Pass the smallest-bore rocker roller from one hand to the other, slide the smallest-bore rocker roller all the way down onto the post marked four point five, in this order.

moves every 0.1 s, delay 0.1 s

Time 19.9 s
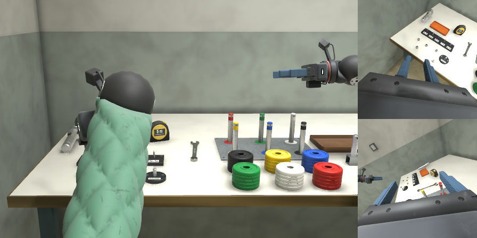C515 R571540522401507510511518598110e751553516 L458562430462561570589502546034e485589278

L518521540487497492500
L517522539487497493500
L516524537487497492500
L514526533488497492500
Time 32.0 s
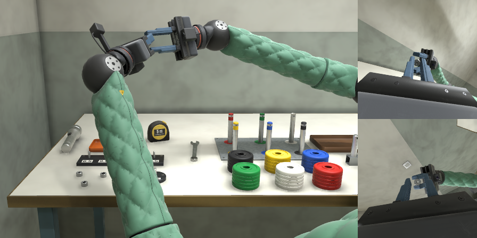C515 R479515495414505449522593472034e647550524 L479513494537471589583467455016e507616369

hold
hold
hold
L502497500501500500518
hold
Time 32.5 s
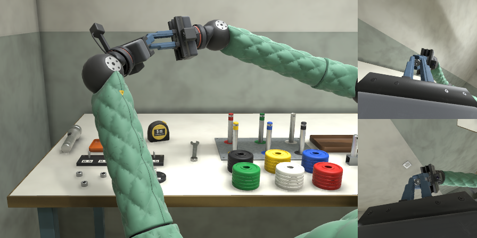C515 R479515495414505449522593472016e647550524 L479513494537472589583467455016e507616369

L501498500500500500500
hold
R503498502501500500500 L500498496
R506500507503500499500e499502499 L498497492
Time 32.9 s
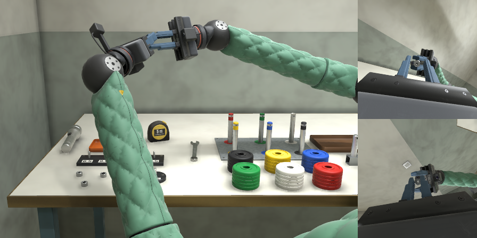C515 R479515495414505449522593472016e647550524 L479513494537471588583467455034e506616369

R506506510506499498500e499498500 L492496484
R503514508511498497500e495493500 L486495475
R498520504515497495500 L482495468
R494522502516497494500 L480496466
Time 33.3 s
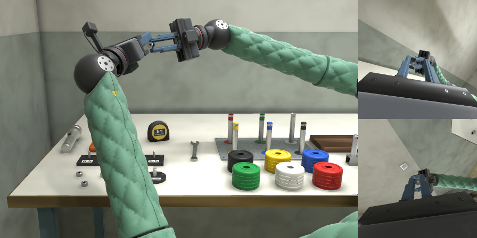C515 R480519499415512448525595481016e648547525 L475512488537471589583467455034e505616365

R493523501517497494500 L483498470
R493525501517497494500 L489498480
R493524501517497494500e482484496 L496498490
R493524501517497494500
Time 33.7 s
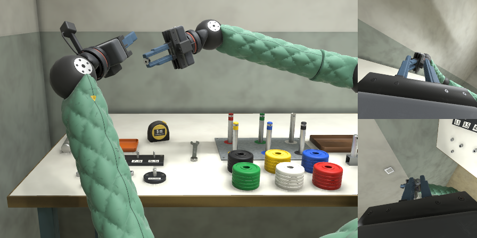C515 R477529499420531449533594506016e644541524 L468511476537471588583467455034e501616357

R493524501518496493500
R493524501517497493500
R493522502517497494500
R493524501518497494500e479487492
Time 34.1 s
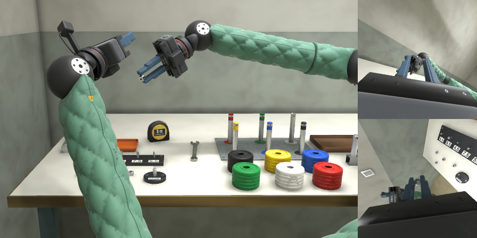C515 R472542500427553457541585534016e637532522 L467511475537471588583467455034e501616356

R493523502517497494500e479487491
R494522502517497494500e478489491 Le504501507
R494523501517496494500e478489490 L502498499
R493524503518497494500
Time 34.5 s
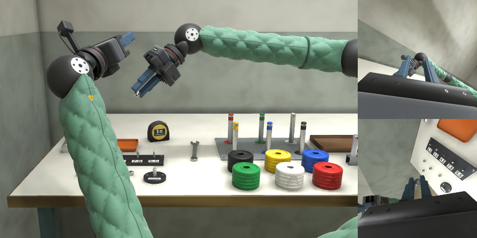C515 R469551501433566467545572553016e633526520 L467511475537471588583467455034e502616356

R492521503517497494500
R493522501517497494500
R494522503517497494500
R494522503518497494500 L502498500
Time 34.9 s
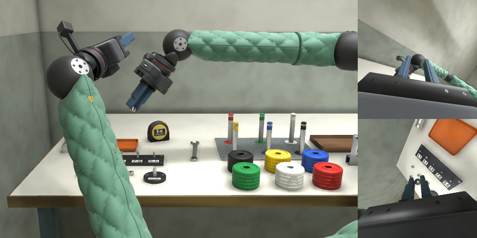C515 R465563502441580485547549574016e623520515 L467511474537471588583467455034e501617357

R493523503517497495500e474496485
R493523503517497494500e472496483
R493525504517496494500e471499482
R494527505517497494500e473503482
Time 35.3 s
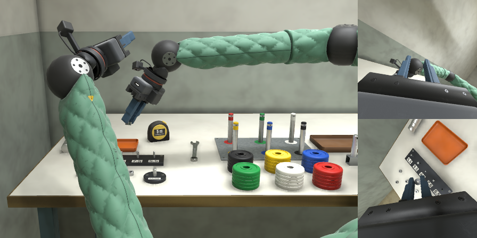C515 R461574504449586503546524585016e615516510 L467511474537471588583467455034e502617357

R494525505515497495500e475507483
R495522505512498496500e477510484
R496518504508499498500e479510486
R497514502505499499500e485511489
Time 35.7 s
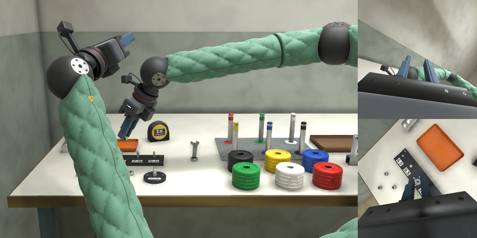C515 R458585506454587518544505590016e609515506 L467511475537471588583467455034e502616357

R498509502e486512491
R499508501501500500500e488514492
R499505500e491514493
Re492512494
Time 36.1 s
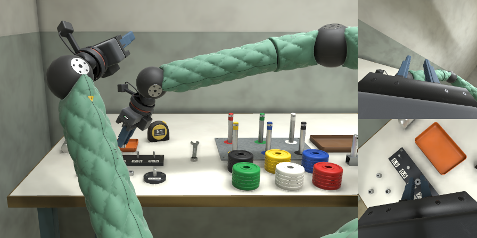C515 R456591507455587521543500590016e606518504 L467511474537471588583467455034e502616357

R501498500
hold
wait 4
R501500499
R500502499
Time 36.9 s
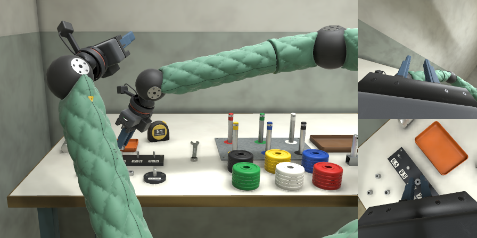C515 R456591507455587521543500590016e606518504 L467511475537471588583467455034e502616357

R500502500
R501501500
hold
R501499499
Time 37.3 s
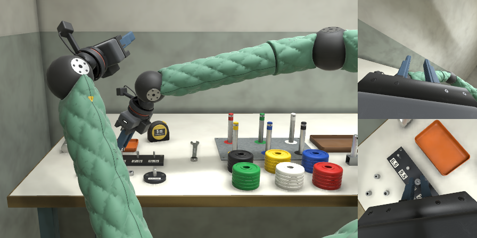C515 R456592507455587521543500590016e605519503 L467511475537471588583467455034e502616357

R501499499
R501500499
R502500500
R502500500
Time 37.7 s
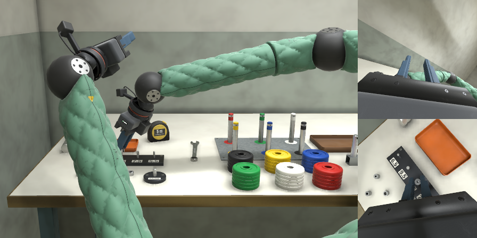C515 R455593507455587521543500590016e605519503 L467511475537471588583467455034e502616357

R502500500
R502500499
hold
R502499499
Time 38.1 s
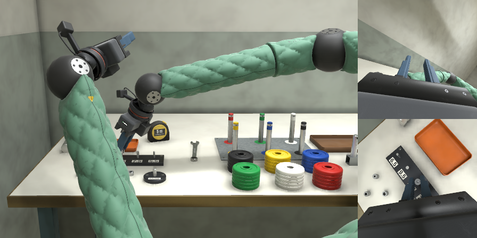C515 R455594507455587521543500590016e605520503 L467511475537471588583467455034e502616357

hold
hold
R502501499
R502504500
R502506499
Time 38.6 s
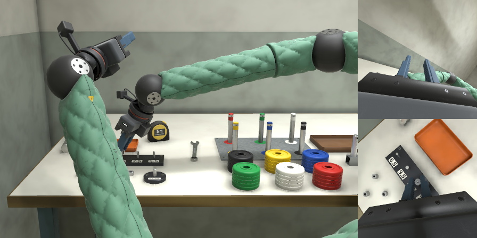C515 R455595507455586522543500590016e605520503 L467511475537471588583467455034e502616357

R502506499
R501505499
R501503500
R502501500
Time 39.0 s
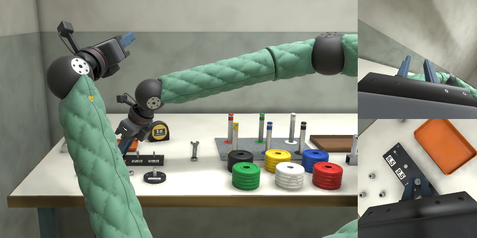C515 R455598507455587521543500590016e605522503 L467511475537471588583467455034e502616357

R502500500
hold
hold
R501501500500500500518
hold
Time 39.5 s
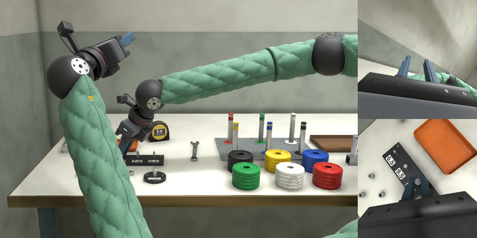C515 R455598507455587521543500590016e605522503 L467511474537471588583467455034e502616357

hold
R502497499500500500500
R502493499
R502487500
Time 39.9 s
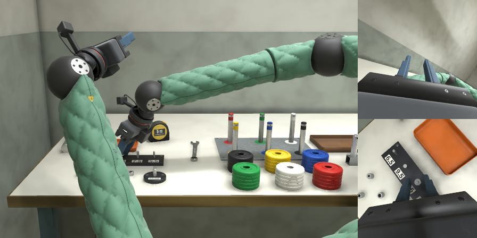C515 R455599507455587521543500590034e605522503 L467511475537471588583467455034e502616357

R503477499
R505466498e497489498
R508458496e502481500
R513455494
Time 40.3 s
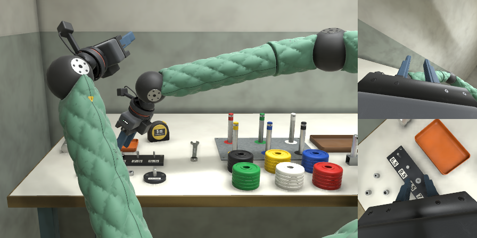C515 R457588506455587522543500590034e607514505 L467511475537471588583467455034e502616357

R513461494
R510473496
R506485497
hold
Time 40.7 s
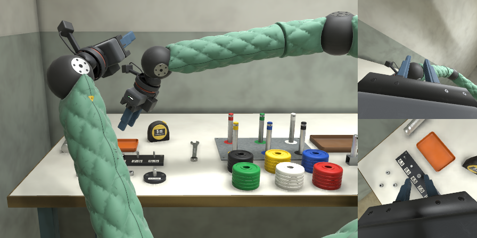C515 R461574504455587521543500590034e611508507 L467511474537471588583467455034e502616357

hold
hold
hold
hold
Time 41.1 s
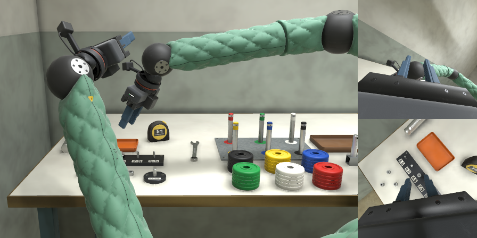C515 R461574504455587521543500590034e611508507 L467511475537471588583467455034e502616357

hold
hold
hold
hold
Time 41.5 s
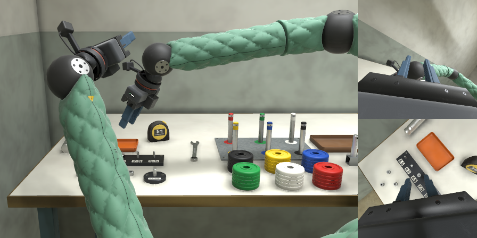C515 R461574504455587521543500590034e611508507 L467511475537471588583467455034e502616357

hold
hold
hold
hold
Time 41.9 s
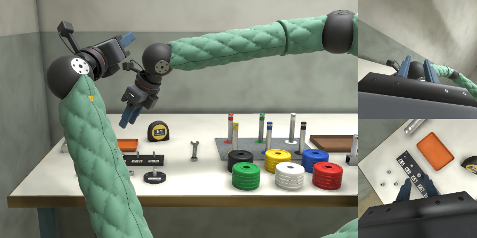C515 R461574504455587521543500590034e611508507 L467511475537471588583467455034e502616357

done
